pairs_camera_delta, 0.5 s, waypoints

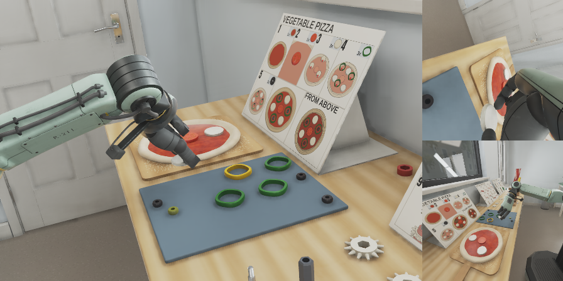R -49 34 886, 59 60 54, -47 -29 84, 23, tips 22 26 129, 23 85 131, 8 52 81, -13 50 71. Base. Camera 1299, -12 -91 -39

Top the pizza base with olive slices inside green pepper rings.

position x=-17 y=-34 z=+115 rotation rx=-2.2 ry=-21.5 rz=-9.4 grip=-4 thumb thumb_x=+1 thumb_y=+1 thumb_z=+0 index index_x=+1 index_y=-4 index_z=-1 middle middle_x=+0 middle_y=+0 middle_z=+0 ring ring_x=+0 ring_y=+0 ring_z=+0 | base forward=+0 left=+0 turn_left=+0.0
